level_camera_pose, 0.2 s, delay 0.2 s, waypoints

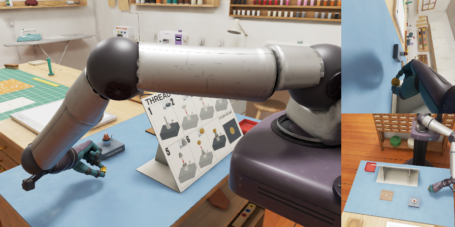R -218 492 721, 63 72 29, -28 -13 95, 12, tips 16 28 124, 16 65 125, 7 44 66, -10 42 59, -22 41 54. Base. Camera 546, 0 39 92, 100 1 0
R446623430563572529472487595012t500500500i500500500m500500500r500500500l500500500 B500500500

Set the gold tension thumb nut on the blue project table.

R443625418577551538457497590000t500504499i500496499r500499499
